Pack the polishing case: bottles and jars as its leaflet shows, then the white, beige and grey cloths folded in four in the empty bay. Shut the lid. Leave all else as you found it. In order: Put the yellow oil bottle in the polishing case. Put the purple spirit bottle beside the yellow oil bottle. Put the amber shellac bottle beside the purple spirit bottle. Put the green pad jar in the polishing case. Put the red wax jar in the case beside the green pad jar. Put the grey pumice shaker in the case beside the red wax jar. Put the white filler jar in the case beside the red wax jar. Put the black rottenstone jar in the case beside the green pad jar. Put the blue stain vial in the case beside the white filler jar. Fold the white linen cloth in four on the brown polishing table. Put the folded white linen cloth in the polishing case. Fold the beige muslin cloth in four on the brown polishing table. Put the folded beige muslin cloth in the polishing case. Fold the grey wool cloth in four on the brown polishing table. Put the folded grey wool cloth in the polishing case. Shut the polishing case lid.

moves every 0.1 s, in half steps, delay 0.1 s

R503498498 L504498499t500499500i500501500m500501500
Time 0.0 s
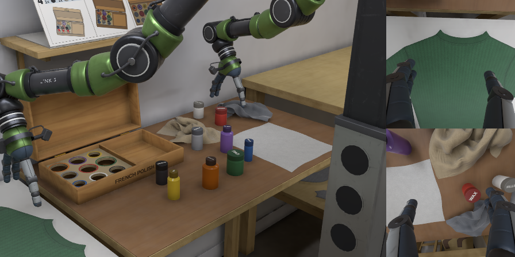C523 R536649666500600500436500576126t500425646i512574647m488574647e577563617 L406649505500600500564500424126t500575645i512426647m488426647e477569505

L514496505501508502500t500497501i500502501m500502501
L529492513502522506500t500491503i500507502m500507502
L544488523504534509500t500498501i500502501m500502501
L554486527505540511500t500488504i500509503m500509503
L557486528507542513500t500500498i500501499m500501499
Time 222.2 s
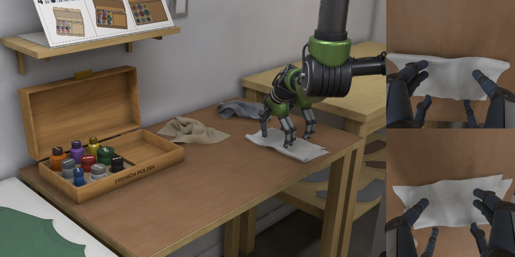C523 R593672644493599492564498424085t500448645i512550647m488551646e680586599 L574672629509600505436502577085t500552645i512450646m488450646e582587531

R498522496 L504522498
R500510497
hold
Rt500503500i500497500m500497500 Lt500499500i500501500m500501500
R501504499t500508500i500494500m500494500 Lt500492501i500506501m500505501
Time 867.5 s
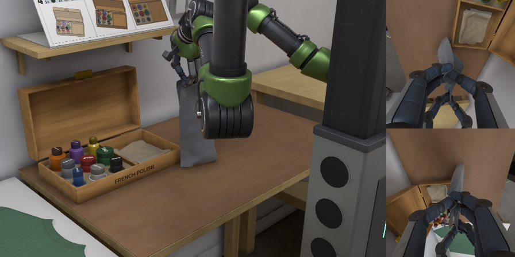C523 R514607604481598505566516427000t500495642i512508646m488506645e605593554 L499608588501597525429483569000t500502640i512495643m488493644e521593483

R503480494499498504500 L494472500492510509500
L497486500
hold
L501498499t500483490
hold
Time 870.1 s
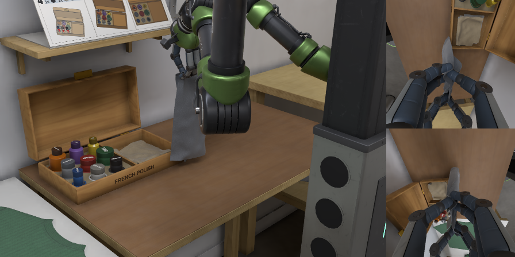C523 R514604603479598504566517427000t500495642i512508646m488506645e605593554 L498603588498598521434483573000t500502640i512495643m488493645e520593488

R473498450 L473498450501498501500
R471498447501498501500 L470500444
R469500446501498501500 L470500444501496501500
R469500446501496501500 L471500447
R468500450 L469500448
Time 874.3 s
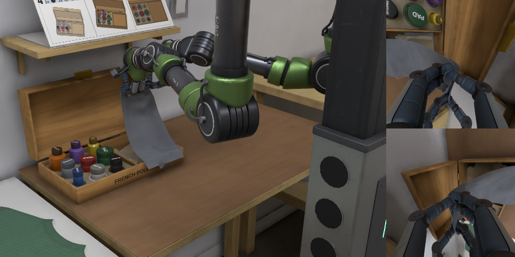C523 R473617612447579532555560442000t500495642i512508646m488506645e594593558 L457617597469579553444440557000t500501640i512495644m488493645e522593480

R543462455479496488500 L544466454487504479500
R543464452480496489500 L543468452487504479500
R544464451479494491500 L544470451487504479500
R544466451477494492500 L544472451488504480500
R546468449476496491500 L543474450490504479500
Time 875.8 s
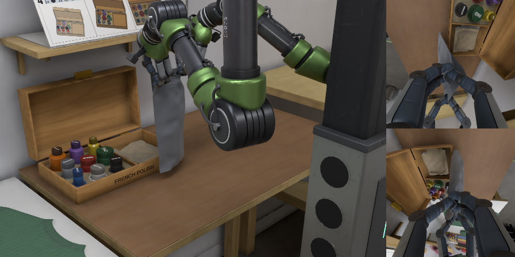C523 R496600585462592491568521430000t500495642i512507646m488506645e602593555 L481603570507593535432479570000t500502640i512495644m488494645e527592471

hold
hold
hold
hold
R503498497
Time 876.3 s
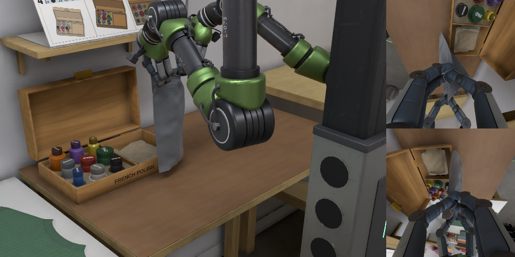C523 R497600585462592491568521430000t500495642i512507646m488506645e602593555 L481603570507594535432479570000t500502640i512495644m488494645e527592471

hold
hold
hold
hold
hold
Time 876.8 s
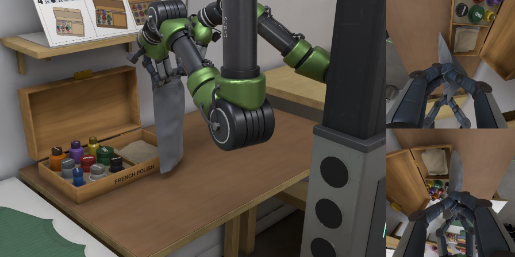C523 R497600585462592491568521430000t500495642i512507646m488506645e602593555 L481603570507594535432479570000t500502640i512495644m488494645e527592471

hold
hold
R493504507503500503500 L493504507502500504500
R483510515504500507500 L483508515504500510500
R472516523509500511500 L472514523506498514500
R468518528512500511500 L468518528506498517500
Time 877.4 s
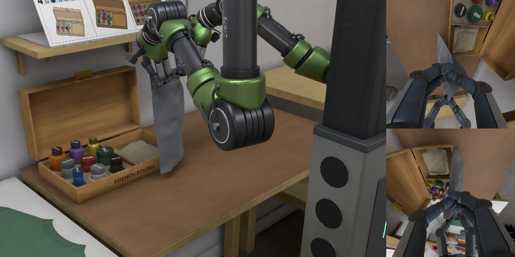C523 R495600586461592492568523430000t500495642i512507646m488506645e602593555 L480604571505593535432477570000t500502640i512495644m488494645e527592471

R465518530513500512500 L465520530507498518500
R465520530513500512500 L467520532507498518500m500518490
R467522532513500512500 L468520530507498518500
R468522530513500512500 L470522532509498517500
R470522532513500512500 L471522530509498517500
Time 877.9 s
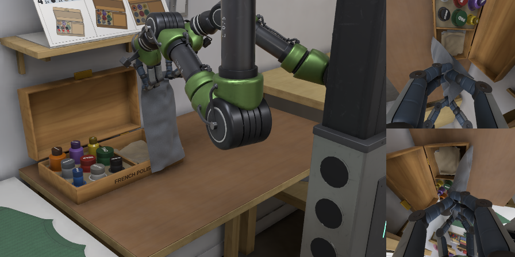C523 R488605593453588499565534433000t500495642i512507646m488506645e601593555 L472608578493592540435466568000t500502640i512495644m488493645e526593473

R470522532513500512500 L472522532510498515500
R470524535513500512500 L471522533510498515500
R470522535513500512500 L471522533509498514500
R470522535510500513500 L471522533509498514500
R470522535510500513500 L471522533509498514500
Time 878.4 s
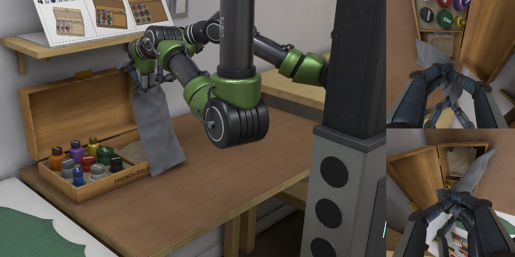C523 R481610600446584507562545436000t500495642i512507646m488506645e600593556 L465613585483588545438455564000t500501640i512495644m488493645e525593474

R470522535512500511500 L471522533509498514500
R470522535512500511500 L471522533509496514500
R470520535512500511500 L471520533509498514500
R470520535512500511500 L471520533510498513500
R470520535512500511500 L471520533510498513500
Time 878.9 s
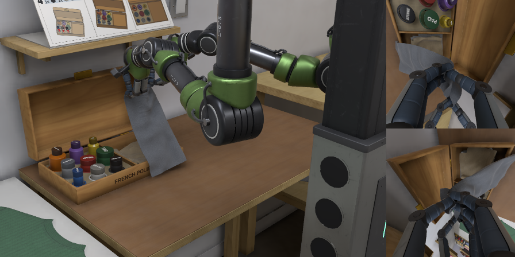C523 R474614608439578513558555440000t500495642i512507646m488506645e597593557 L458618593474583550442445560000t500501640i512495644m488493645e523593478

R470520535512500511500 L470520535510498513500
R471520536512500511500 L470520535509498514500
R471518536512500511500 L471518533509498514500
R474518533510502510500 L474516530510498513500
R478512526509502508500 L482514524507498510500
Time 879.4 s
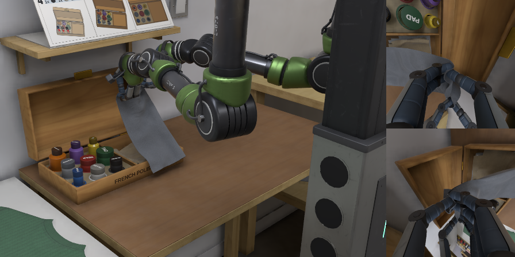C523 R467619616434572519554564445000t500495642i512507646m488506645e592592560 L451622600466576555447436555000t500501640i512495644m488493645e520593483

R486508514506500506500 L488508516
hold
L500500500501500501500
hold
hold
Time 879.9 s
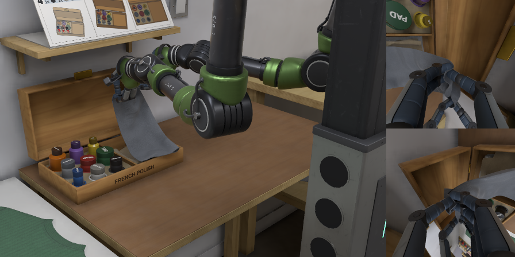C523 R463621620431569522551568448000t500495642i512507646m488506645e589592561 L448624604462573557449432553000t500501640i512495644m488493645e519593486

hold
hold
hold
hold
hold
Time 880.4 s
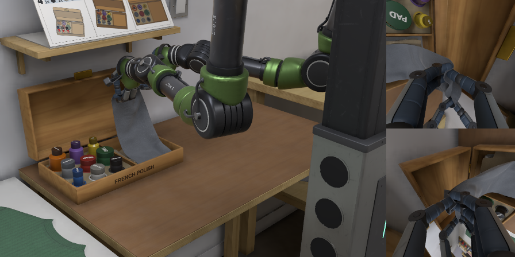C523 R463621620431569522551568448000t500495642i512507646m488506645e589592561 L448624604462573557449432553000t500501640i512495644m488493645e519593486

hold
hold
hold
hold
hold
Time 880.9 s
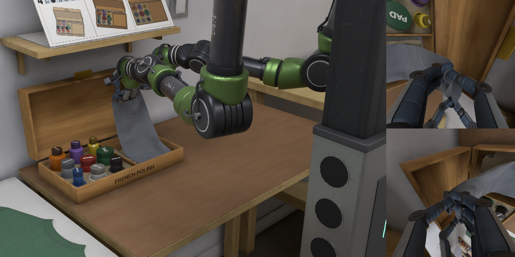C523 R463621620431569522551568448000t500495642i512507646m488506645e589592561 L448624604462573557449432553000t500501640i512495644m488493645e519593486

hold
hold
R500510503501504496500 L499506504499500499500
R497522506503508491500 L496516507497500497500
R493534507504512487500 L492524512496500496500
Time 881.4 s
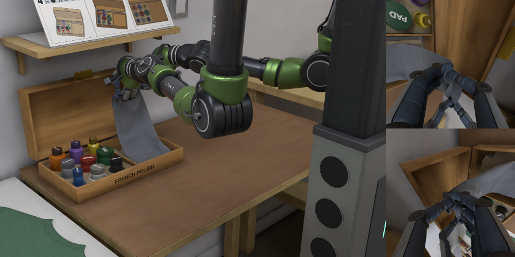C523 R463621620431569523551568447000t500495642i512507646m488506645e589592561 L448624604462573557449432553000t500501640i512495644m488493645e519593486

R493540507504512484500 L490530513496500496500
R494542506504512484500 L490532513494500494500
R497542506502512483500 L495534509493500493500
R500542503500510483500 L497532506490500490500
R503542500498508482500 L501534501490500490500
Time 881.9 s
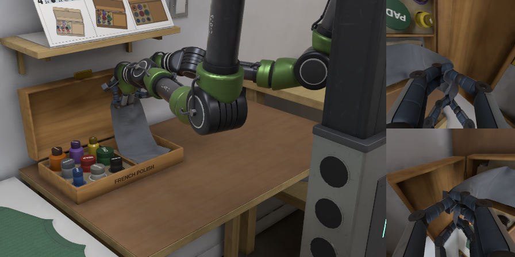C523 R462629622441575530554564445000t500495642i512507646m488506645e584591563 L446631606465576554447436555000t500501640i512495644m488493645e517593490

R508540494495506485500 L508534494490500490500
R514538486494504486500 L515532487490500490500
R521532478494504489500 L522528480491500492500
R525526474494502492500 L526524475493500493500
R528522474493500493500 L525520474493500493500
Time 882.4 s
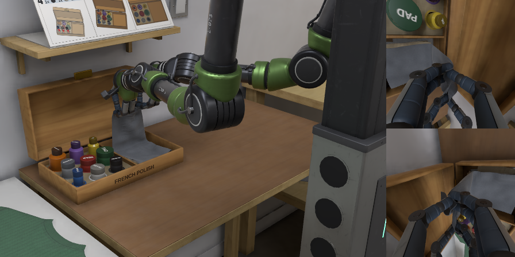C523 R464638620451582530558556440000t500495642i512507646m488506645e582590563 L448638605470582548442444560000t500501640i512495644m488493645e516593492

R525518477494500494500 L522516477
R517510485 L515510484496500496500
hold
hold
R501500499 L501500499
